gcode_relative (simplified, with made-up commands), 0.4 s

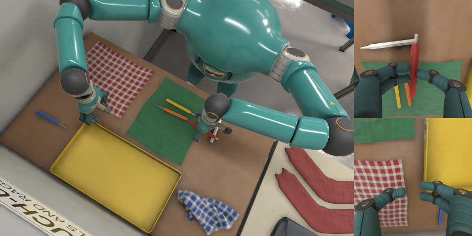R 537 -283 886, -1 0 -100, 100 1 -1, 24, tips 0 -21 129, 12 20 130, -12 19 130. L 399 80 863, 1 1 -100, 100 -9 1, 10, tips 0 15 129, 12 -13 130, -12 -13 130. Base. Camera 670 58 1669, -31 -10 -95, -48 87 7

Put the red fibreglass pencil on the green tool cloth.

T1 G91 G1 X46.2 Y-64.2 Z-0.4 A0.1 B-0.2 C0.5 S23.4
T2 G91 G1 X-17.1 Y-43.7 Z-1.9 A-0.1 B0.0 C1.5 S0.0
